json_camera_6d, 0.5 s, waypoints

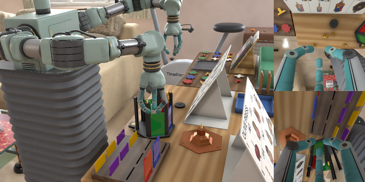R 59 65 1011, 5 92 39, -77 -21 60, 23, tips 0 -20 146, 17 10 146, -17 10 147. L 185 -201 1428, 5 92 40, 15 38 -91, 33, tips 0 25 146, 21 -12 147, -21 -12 147. Base. Camera 1412, -6 -92 -40
{"right": {"position": [0.059, 0.065, 1.011], "rotation": [-0.631, 0.334, -0.701, -0.774, -0.210, 0.597], "gripper": 0.023, "thumb": [0.000, -0.020, 0.146], "index": [0.017, 0.010, 0.146], "middle": [-0.017, 0.010, 0.147]}, "left": {"position": [0.185, -0.201, 1.428], "rotation": [0.987, -0.110, 0.118, 0.152, 0.385, -0.911], "gripper": 0.033, "thumb": [0.000, 0.025, 0.146], "index": [0.021, -0.012, 0.147], "middle": [-0.021, -0.012, 0.147]}, "base": [0.000, 0.000, 0.000]}

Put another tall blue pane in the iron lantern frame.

{"right": {"position": [0.061, 0.136, 0.943], "rotation": [-0.377, 0.386, -0.842, -0.925, -0.106, 0.365], "gripper": 0.023, "thumb": [0.000, -0.020, 0.146], "index": [0.017, 0.011, 0.147], "middle": [-0.017, 0.010, 0.147]}, "left": {"position": [0.185, -0.201, 1.428], "rotation": [0.987, -0.110, 0.118, 0.152, 0.387, -0.910], "gripper": 0.034, "thumb": [0.000, 0.024, 0.146], "index": [0.021, -0.012, 0.147], "middle": [-0.022, -0.013, 0.147]}, "base": [0.000, 0.000, 0.000]}
